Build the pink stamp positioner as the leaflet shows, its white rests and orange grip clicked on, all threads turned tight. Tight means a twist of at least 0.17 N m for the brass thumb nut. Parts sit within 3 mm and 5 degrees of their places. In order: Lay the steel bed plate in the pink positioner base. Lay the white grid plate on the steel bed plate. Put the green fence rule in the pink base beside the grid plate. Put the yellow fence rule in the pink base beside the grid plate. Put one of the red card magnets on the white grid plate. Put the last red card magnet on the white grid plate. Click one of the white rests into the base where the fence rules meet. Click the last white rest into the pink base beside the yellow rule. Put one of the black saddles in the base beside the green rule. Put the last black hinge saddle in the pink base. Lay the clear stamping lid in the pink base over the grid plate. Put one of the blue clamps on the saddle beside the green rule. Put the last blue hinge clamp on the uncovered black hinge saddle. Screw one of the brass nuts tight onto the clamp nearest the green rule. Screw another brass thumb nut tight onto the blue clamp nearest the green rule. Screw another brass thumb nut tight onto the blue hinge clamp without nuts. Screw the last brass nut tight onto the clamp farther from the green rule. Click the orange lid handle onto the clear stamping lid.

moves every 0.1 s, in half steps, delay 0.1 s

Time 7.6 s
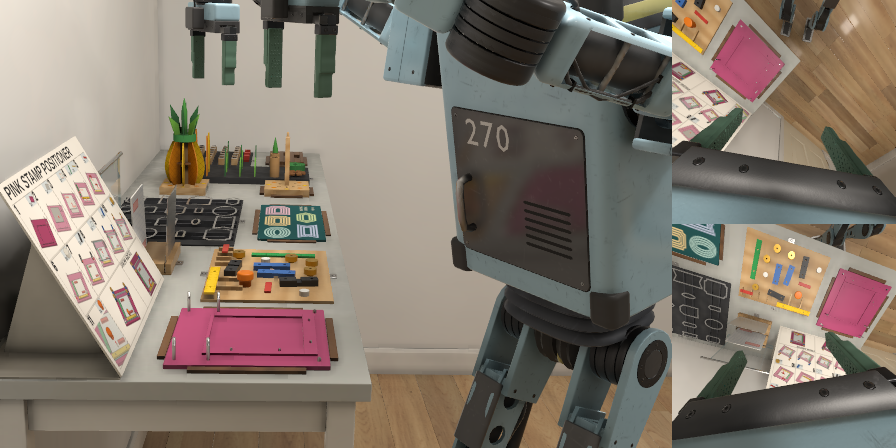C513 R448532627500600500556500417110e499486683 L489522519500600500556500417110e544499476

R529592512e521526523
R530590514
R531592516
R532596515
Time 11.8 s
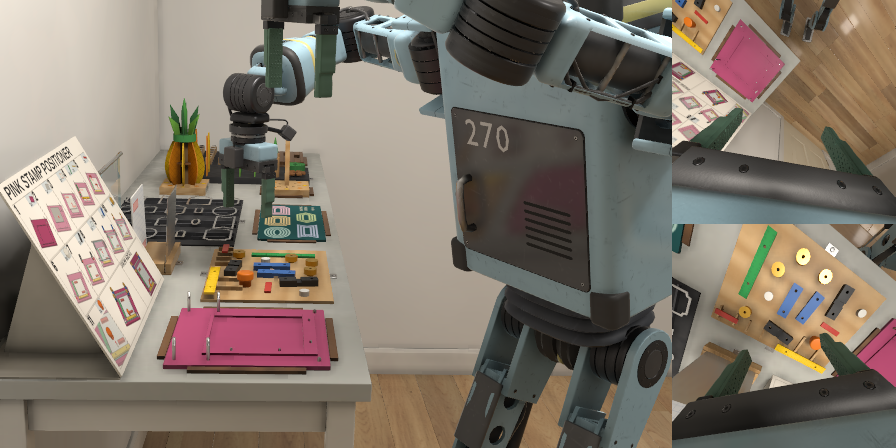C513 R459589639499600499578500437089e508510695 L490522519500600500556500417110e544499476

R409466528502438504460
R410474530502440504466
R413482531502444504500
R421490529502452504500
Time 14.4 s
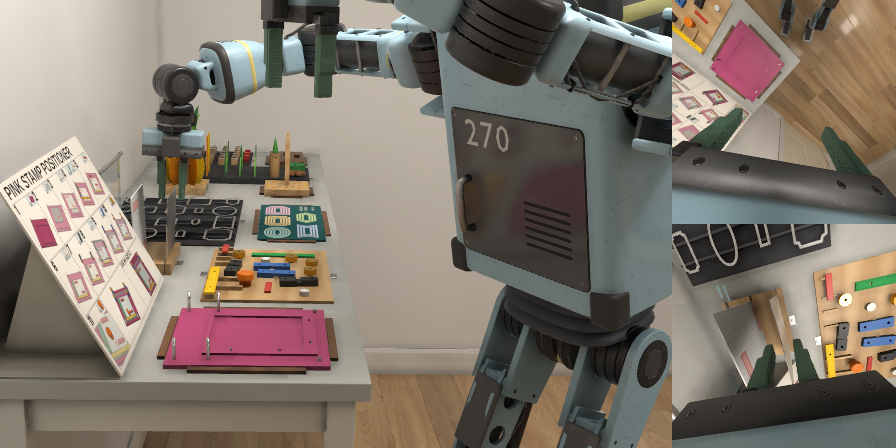C513 R423588651495600499600505506025e493517686 L490522519500600500556500417110e544499476

hold
R500498500
R500494500
R500486500
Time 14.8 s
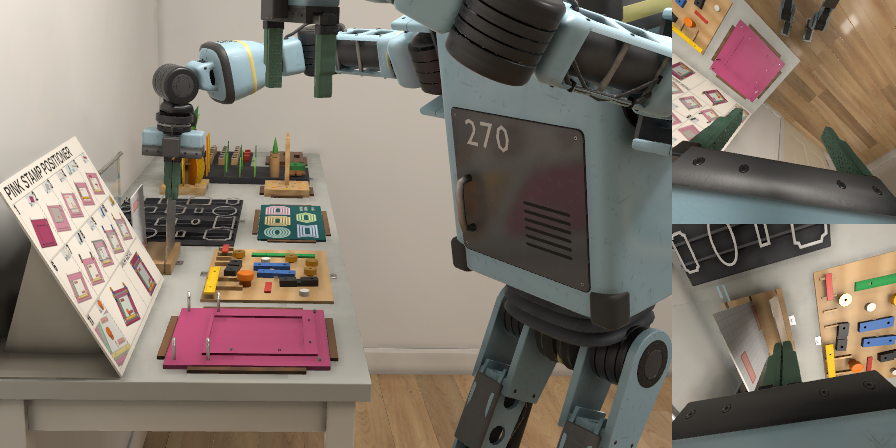C513 R423588651496600500600504506000e493517686 L489522519500600500556500417110e544499476

R503472496
R506462490
R513458478
R522460460
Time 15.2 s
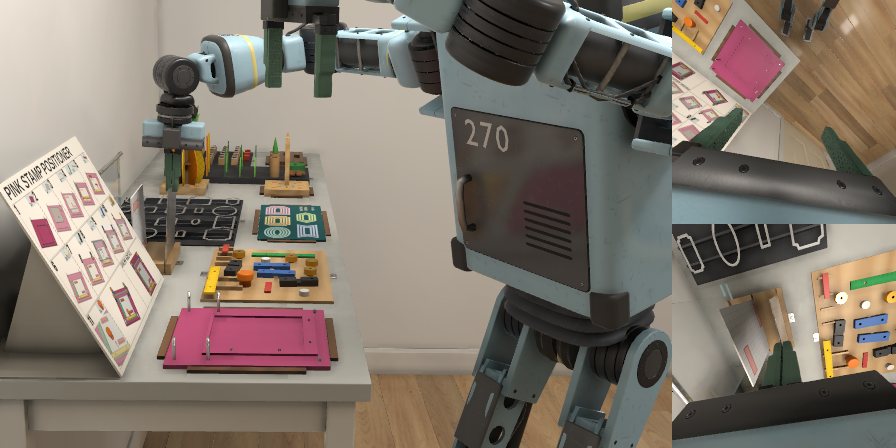C513 R424583651495600500600505506000e494516686 L489522519500600500556500417110e544499476

R532470439499500498500
R540480424500500496500
R546490414501500493500
R549496410501500488500
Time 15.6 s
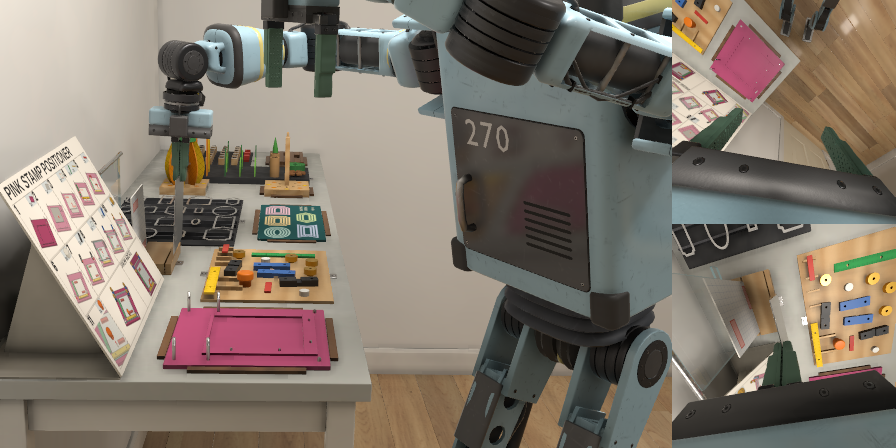C513 R431576638497600500600503506000e493516686 L490522519500600500556500417110e544499476

R550500409499500485500
R552502408500500482500e460512462
R551504411502500481500
R550504409501500479500
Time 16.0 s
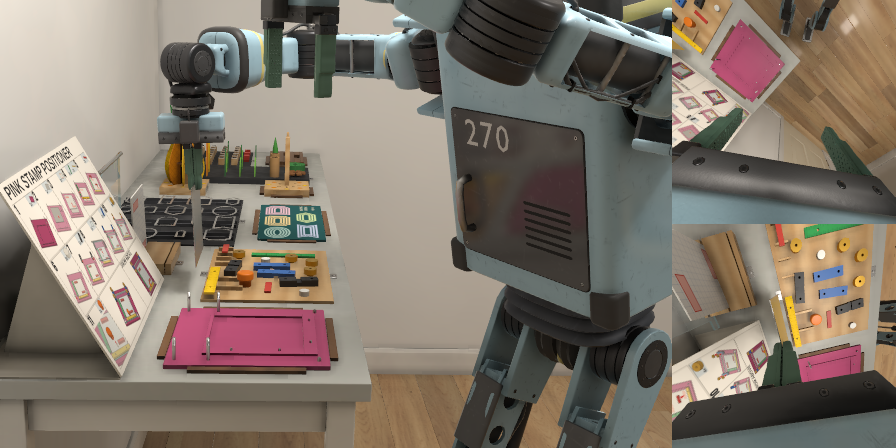C513 R442576619507600500600493506000e486520679 L489522519500600500556500417110e544499476

R553510410501500479500
R551508411501500479500
R551508411501500479500
R551510411501500479500e462518434
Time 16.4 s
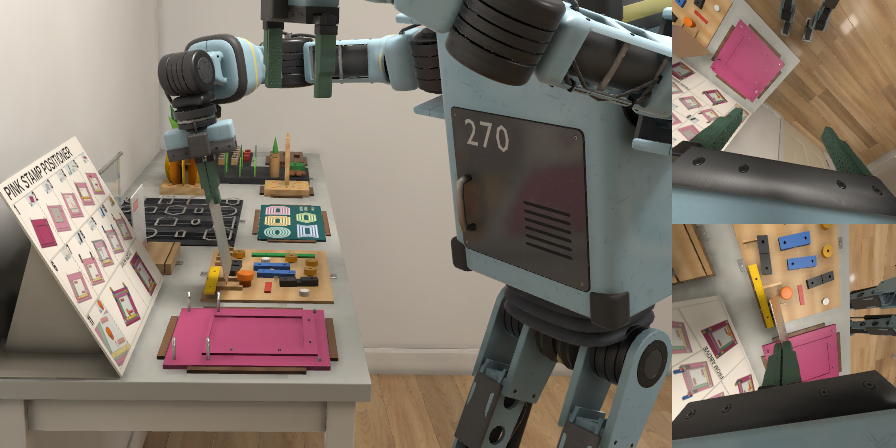C513 R453578599522597502597477506000e477524667 L489522519500600500556500417110e544499476

R553512410501500479500e466518430
R551514411501500479500e470522428
R550516412500500482500
R548522417501500484500
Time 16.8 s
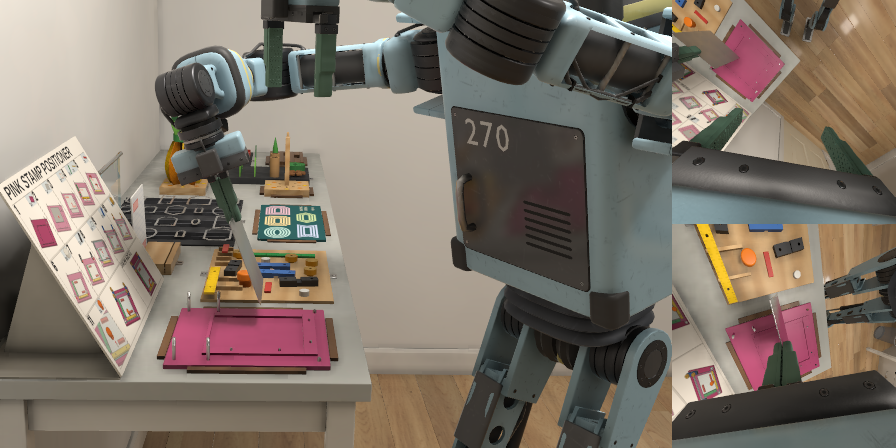C513 R465580580537593502593463506000e469528652 L490522519499600500556500417110e545499476

R542518425501500488500
R535518437500500491500
R525514456
R514510475
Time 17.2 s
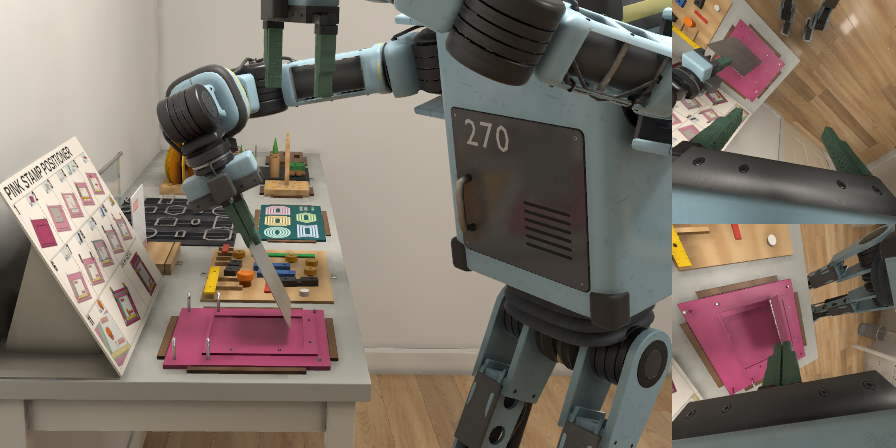C513 R474585563546589503588454506000e466534637 L489522519500600500556500417110e544499476

R506504490
hold
hold
hold
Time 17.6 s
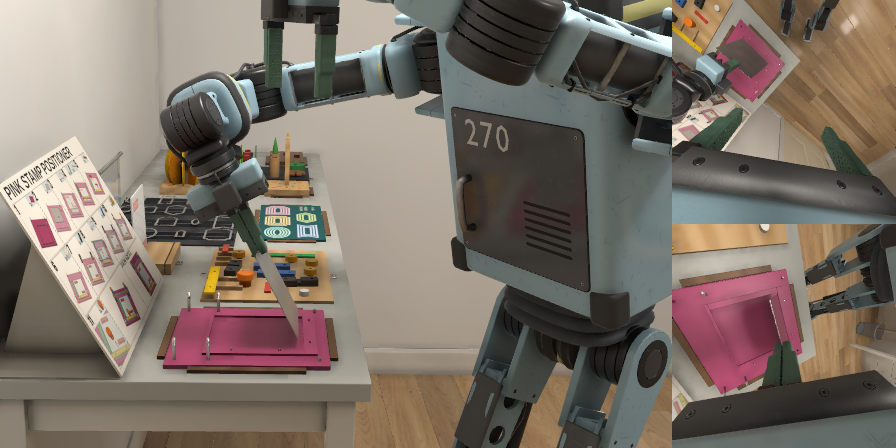C513 R476586560547588503588453506000e465536634 L489522519500600500556500417110e544499476

hold
R500502500
R501506502
R504512503
R504514503
R505514502
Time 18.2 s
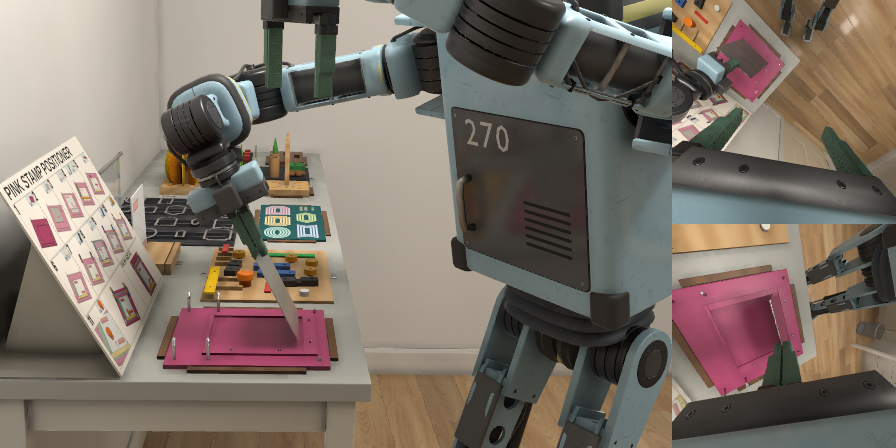C513 R476588560547588503588453506000e466536634 L489522519500600500556500417110e544499476

R505512502
hold
R503506501502500499522
hold
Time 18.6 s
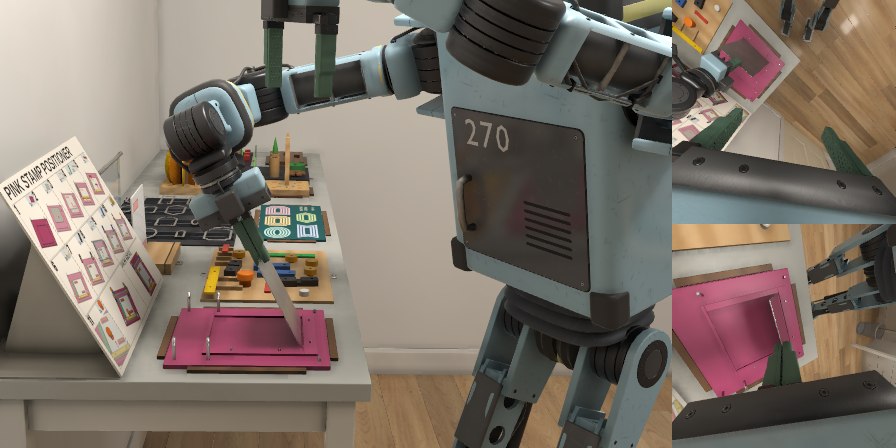C513 R477590561547588502588453506000e466537635 L490522519500600500556500417110e544499476

hold
hold
hold
R493504499
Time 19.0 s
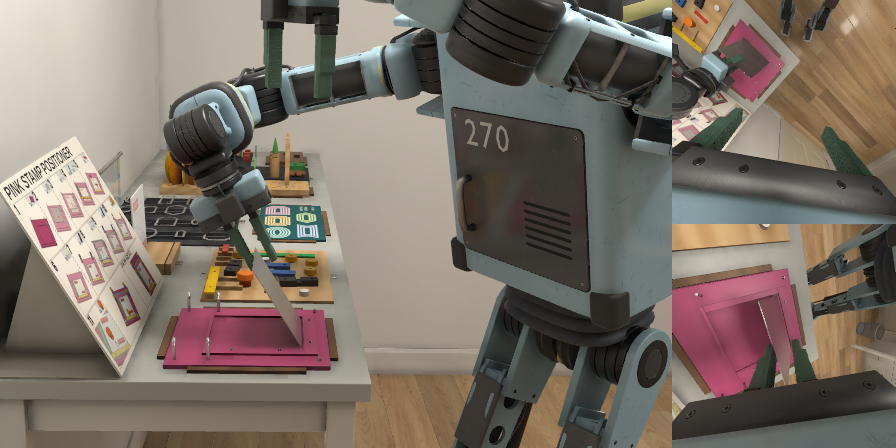C513 R477591561547588503588453506023e466538635 L489522519500600500556500417110e544499476

R484510499
R470522499
R459532498e499502485
R456542498
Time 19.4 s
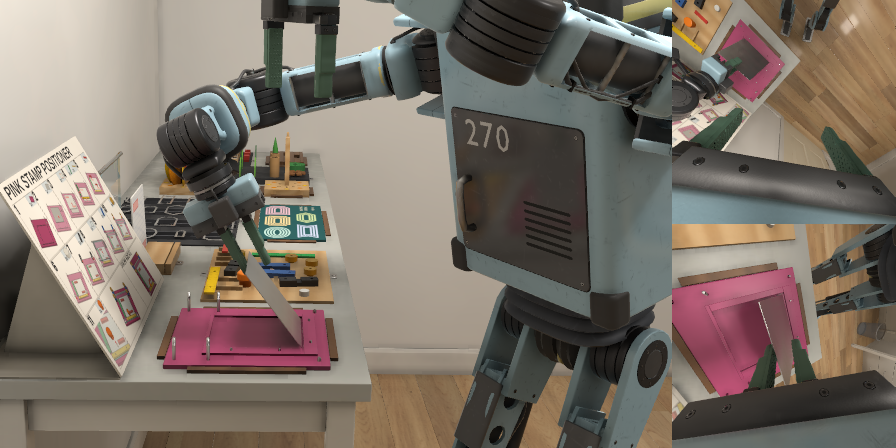C513 R474593560547588503588453506023e466538633 L490522519500600500556500417110e544499476

R455548496
R462552497
R470550499
R479544499
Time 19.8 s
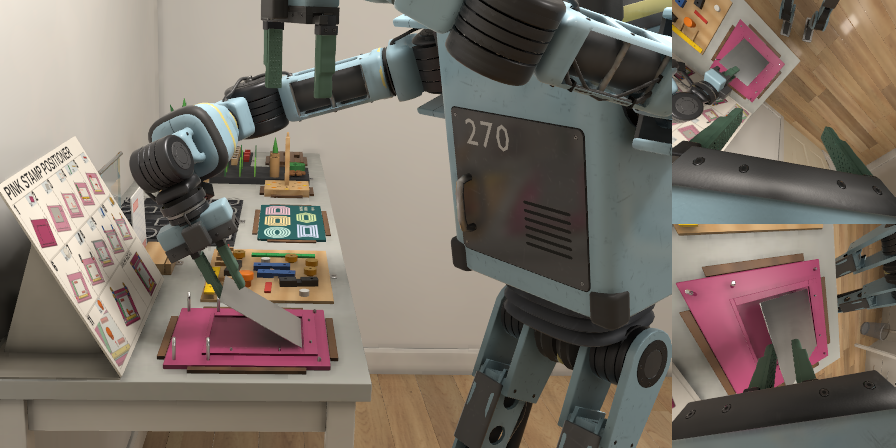C513 R465603560548588503588452506023e466541629 L489522519500600500556500417110e544499476

R484538499
R490532498
R493526499
R491518500
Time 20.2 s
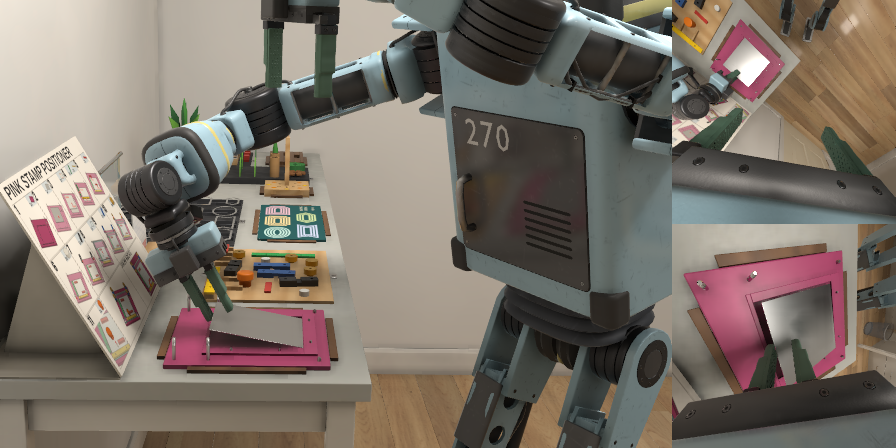C513 R461612559547588503588452506023e467545625 L489522519500600500556500417110e545499476

R491510500
R491500500
R494494501
R496492500
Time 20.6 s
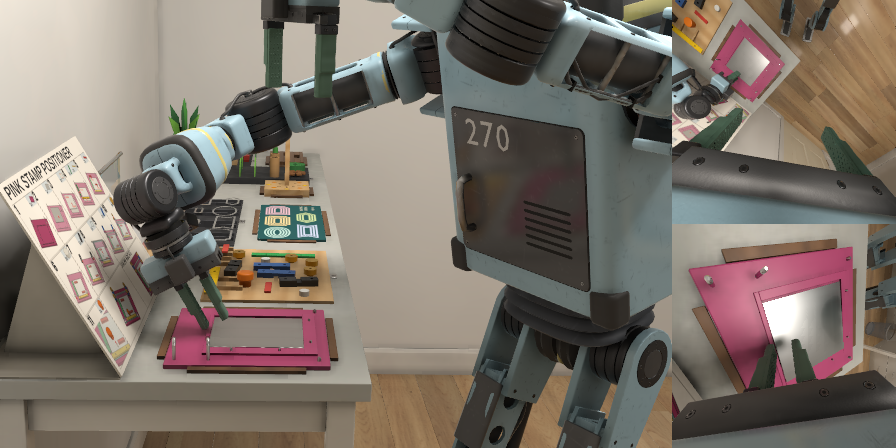C513 R459614559547588503588453506022e468546624 L490522519500600500556500417110e545499476

R497494499
hold
hold
hold
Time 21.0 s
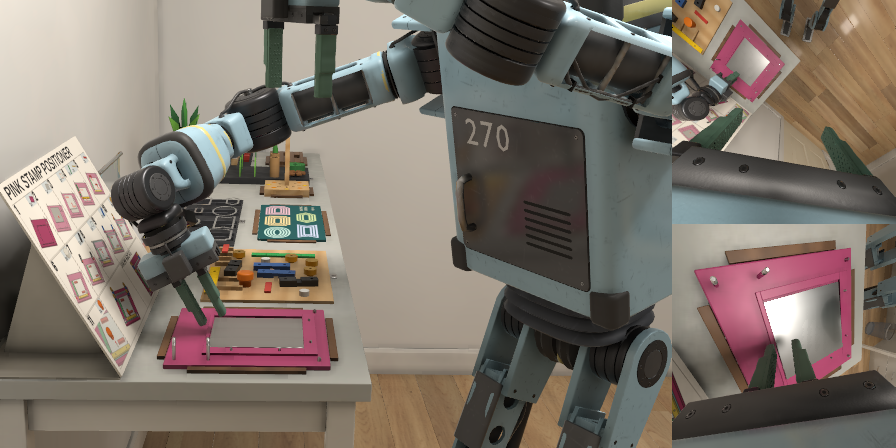C513 R458613559547588503588453506022e467545624 L490522519500600500556500417110e545499476

R500496500499498503500
R504492500500498504500
R512488501498500510500
R521490501497500517528
R528496502499500525500
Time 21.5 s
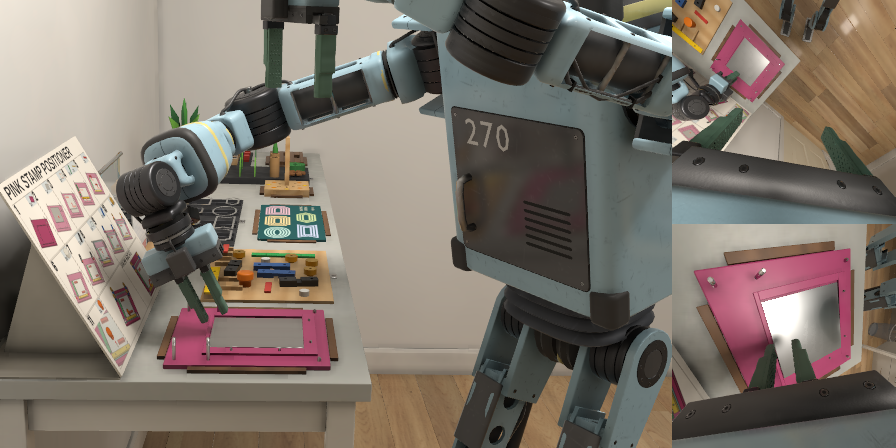C513 R460612559544590503590456506022e467544626 L489522519500600500556500417110e545499476

R536502500498500532500e499486534
R538506501498500535500e500488531
R541510502498500535500e502496526
R539514502497500530500e504502516
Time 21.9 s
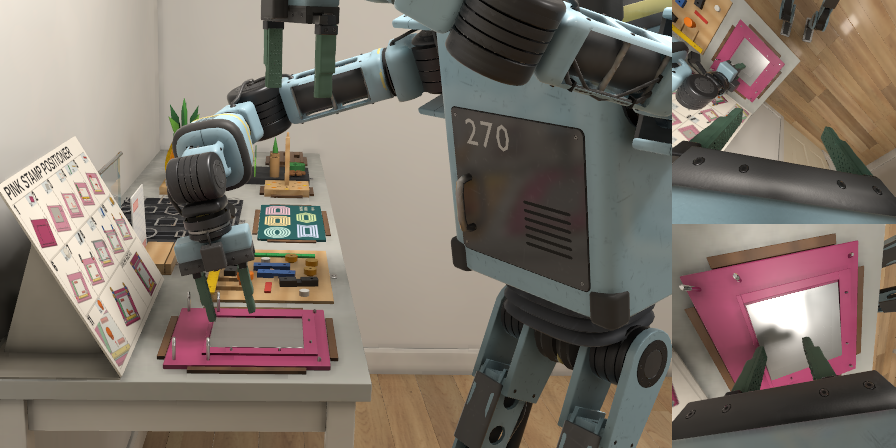C513 R467612559522598502597478507050e467542633 L490522519500600500556500417110e545499476

R532512502497500524500
R525508501497500517500
R519506502498500510500
hold
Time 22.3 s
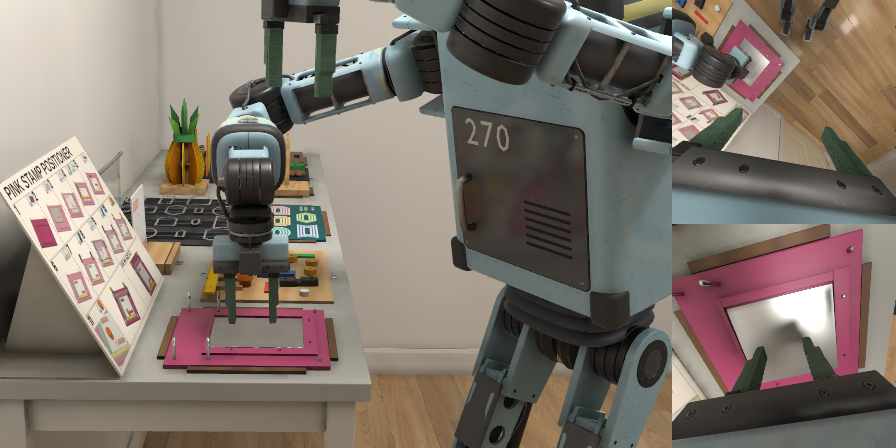C513 R474614560503600500600497507050e468543636 L490522519500600500556500417110e545499476

hold
R500502500
hold
hold
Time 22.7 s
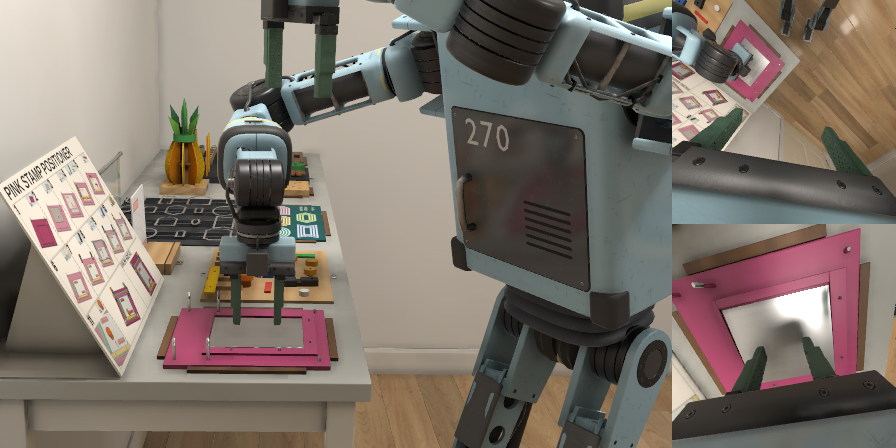C513 R475614560501600499600499507050e468543636 L489522519500600500556500417110e545499476

hold
R500504500
R499510498499500498500
R499516498
R502518499
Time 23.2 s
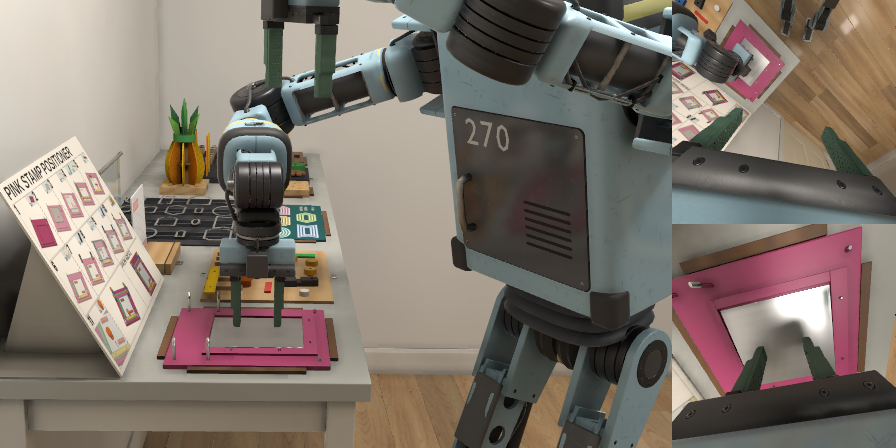C513 R475616560502600499600499507050e468543636 L490522519500600500556500417110e545499476

R502514499
R500508500
R498506501
hold
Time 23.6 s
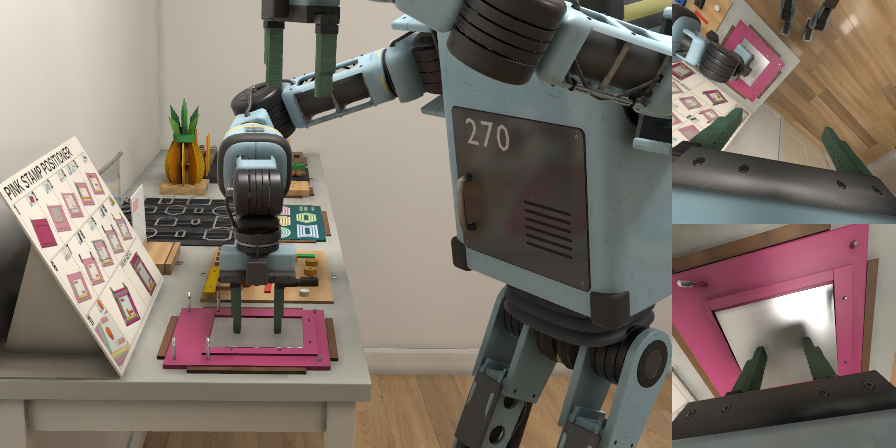C513 R475618560502600499600499507050e469545635 L490522519499600500556500417110e545499476

R497506504
R496508506
R496508509
hold
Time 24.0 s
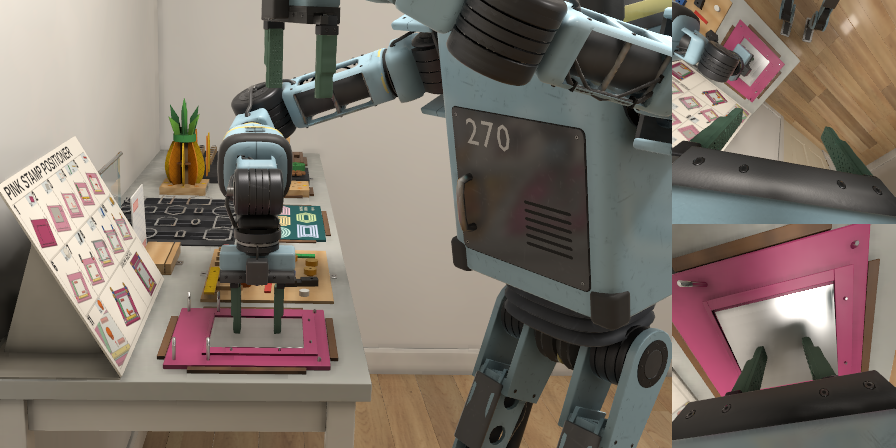C513 R475618560501600498600499507050e469545636 L490522519500600500556500417110e545499476

R497504508
R496500506
R497492504
R500482500
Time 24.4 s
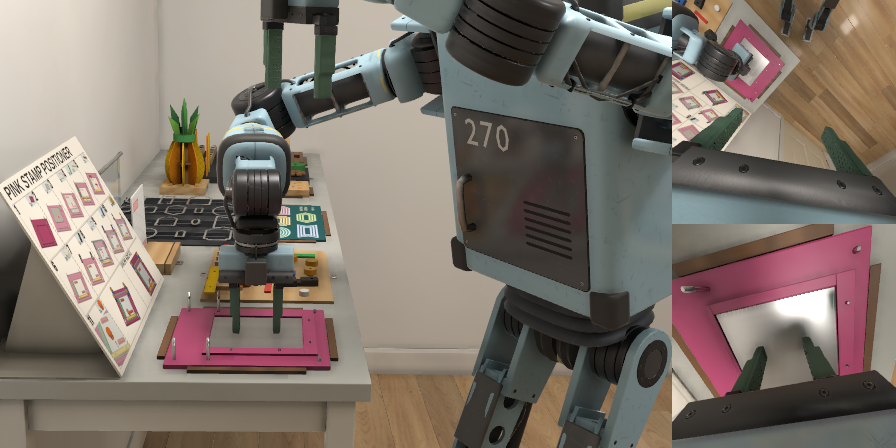C513 R474618561502600498600498507050e469545637 L489522519500600500556500417110e544499476

R502484499
R500488500
hold
hold
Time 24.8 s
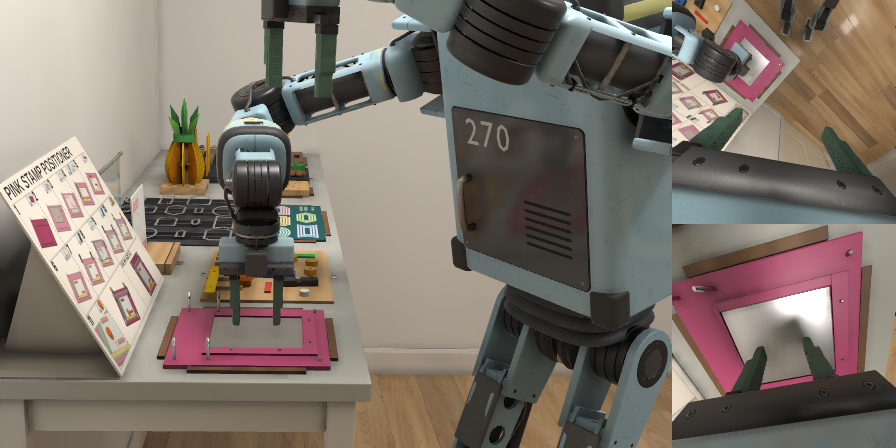C513 R474615561502600499600498507050e468543637 L490522519499600500556500417110e545499476

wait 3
R501506497
R503510496501500497500
R503514496
R501514497
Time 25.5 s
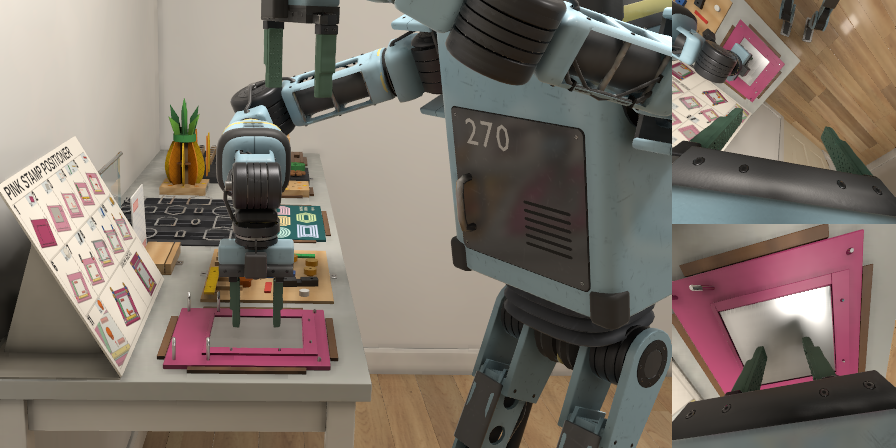C513 R475616561503600499600497507050e468544636 L490522519500600500556500417110e545499476

R501512497
R499508498
R500504500
R499504503
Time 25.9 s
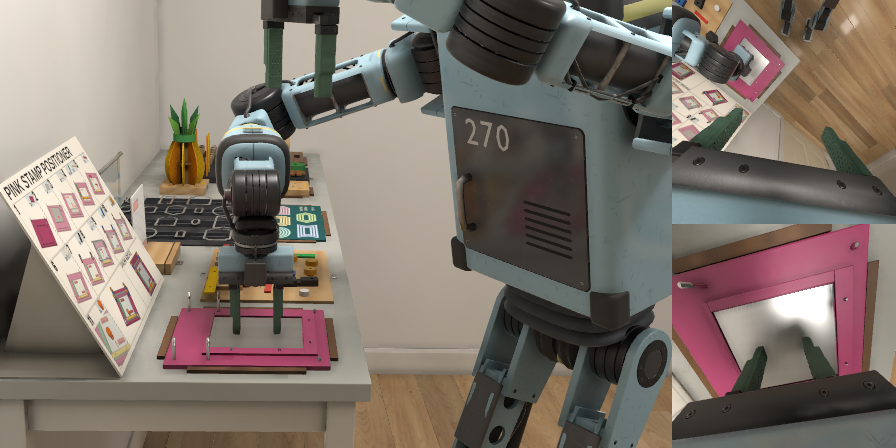C513 R475618560503600499600497507050e469545635 L490522519500600500556500417110e545499476

R497504504
R496504506502500499500
R496500506
R497496504
R498488501
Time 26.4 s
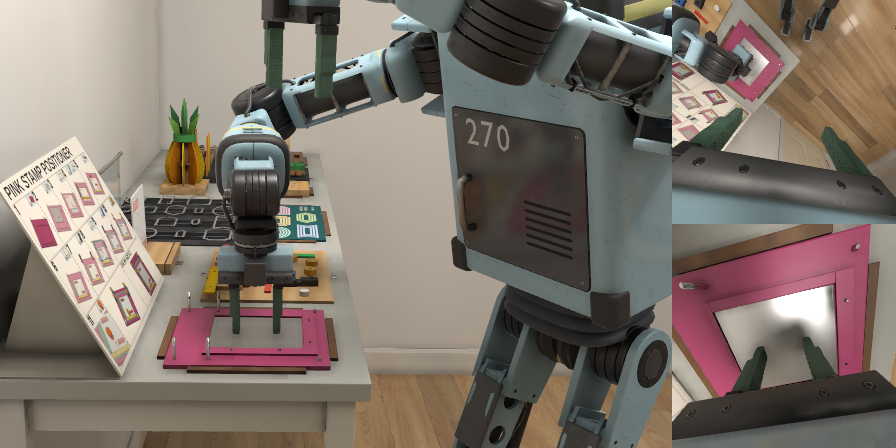C513 R475618561503600499600497507050e469545636 L490522519500600500556500417110e545499476

R500484500
R500486500
R500490500
R500494500
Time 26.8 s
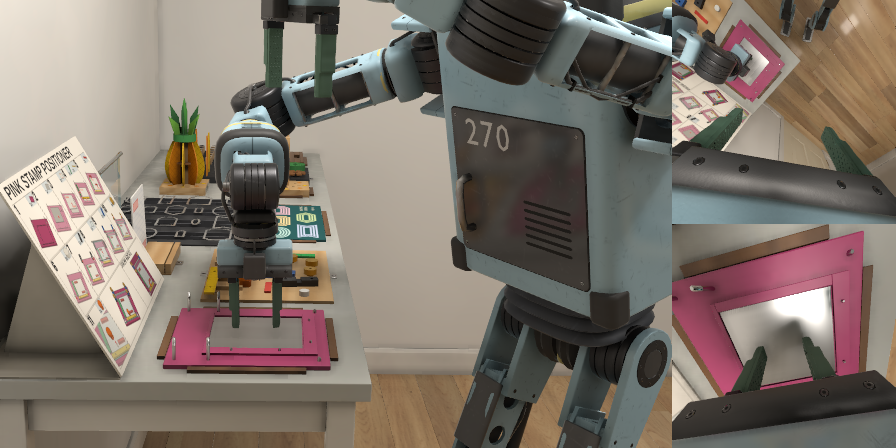C513 R474616561503600500600497507050e468544636 L490522519499600500556500417110e545499476

hold
hold
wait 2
R502504499
R502510499
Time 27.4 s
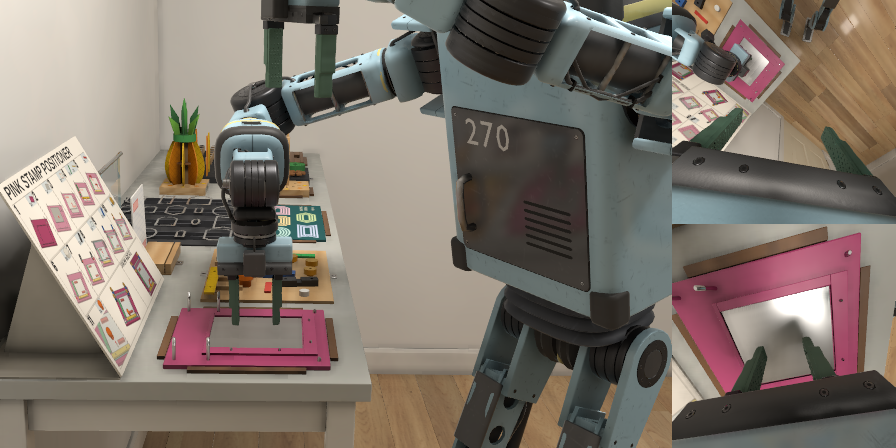C513 R474615561503600500600497507050e468543636 L490522519500600500556500417110e545499476

R501514497499502498500
R501514497
R502512499
R502508499
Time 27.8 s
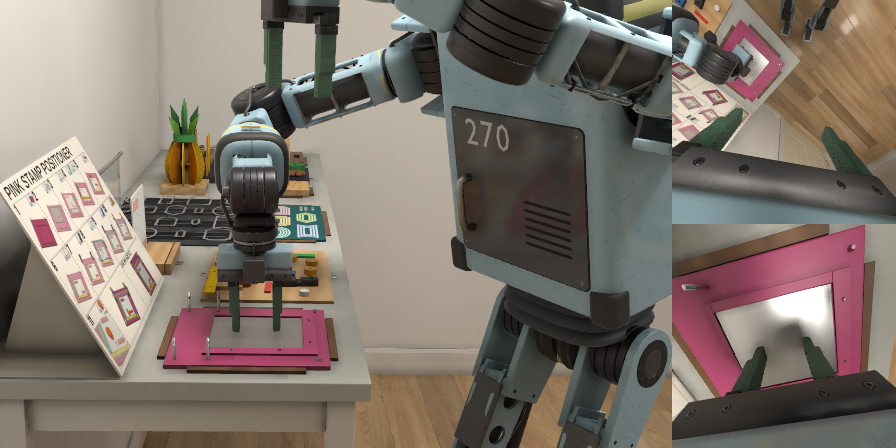C513 R475618560504600499600496506050e469545636 L489522519500600500556500417110e545499476

R500504500
R498502501
R497502504
hold
R497500504
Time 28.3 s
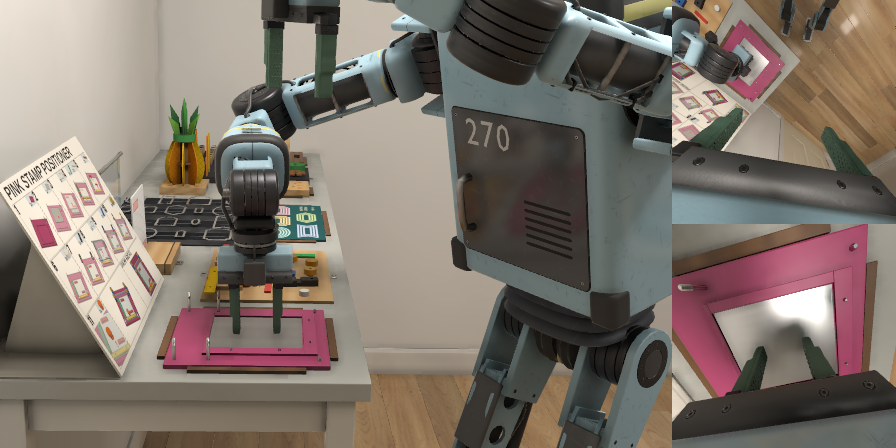C513 R475618560504600499600496506050e469545636 L490522519499600500556500417110e545499476

R497494504
R498488501
R500484500
R500486500
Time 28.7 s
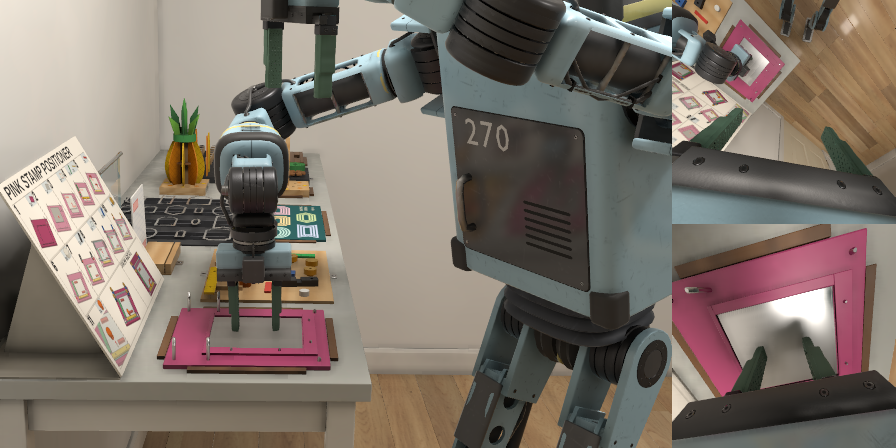C513 R474617561504600499600496506050e469544637 L489522519500600500556500417110e545499476

R500488500
hold
hold
hold
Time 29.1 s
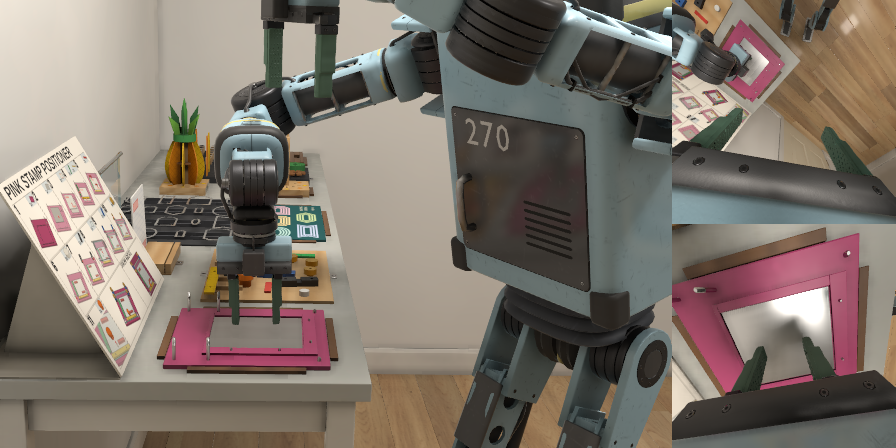C513 R474615561504600499600496506050e469543637 L490522519500600500556500417110e545499476

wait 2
R501504497
R503510496500498500500e496498493
R503514496
R501516497
